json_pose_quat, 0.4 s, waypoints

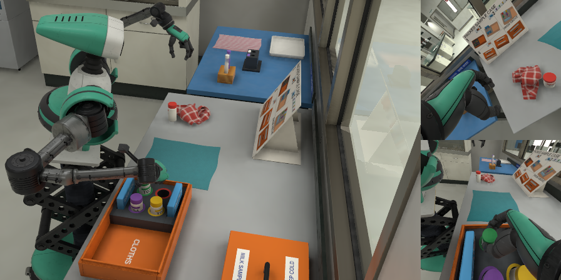R 228 -346 96, -33 36 -87, 69 72 4, 30, tips 16 23 124, 24 67 125, 6 69 125, -10 42 56, -22 42 51. L 440 351 237, 1 -1 -100, -91 43 -1, 46, tips 15 -16 124, 24 -77 125, 6 -77 125, -10 -41 66, -21 -39 60. Base. Camera 188 -1489 1014, 18 81 -55, 98 -19 4
{"right": {"position": [0.228, -0.346, 0.096], "rotation": [0.229, -0.355, -0.899, -0.112], "gripper": 0.030, "thumb": [0.016, 0.023, 0.124], "index": [0.024, 0.067, 0.125], "middle": [0.006, 0.069, 0.125], "ring": [-0.010, 0.042, 0.056], "little": [-0.022, 0.042, 0.051]}, "left": {"position": [0.440, 0.351, 0.237], "rotation": [0.004, -0.536, 0.844, -0.006], "gripper": 0.046, "thumb": [0.015, -0.016, 0.124], "index": [0.024, -0.077, 0.125], "middle": [0.006, -0.077, 0.125], "ring": [-0.010, -0.041, 0.066], "little": [-0.021, -0.039, 0.060]}, "base": [0.000, 0.000, 0.000]}

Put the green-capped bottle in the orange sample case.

{"right": {"position": [0.228, -0.346, 0.092], "rotation": [0.229, -0.357, -0.899, -0.106], "gripper": 0.016, "thumb": [0.017, 0.044, 0.118], "index": [0.022, 0.056, 0.122], "middle": [0.006, 0.058, 0.121], "ring": [-0.011, 0.042, 0.056]}, "left": {"little": [-0.021, -0.039, 0.058]}, "base": [0.000, 0.000, 0.001]}
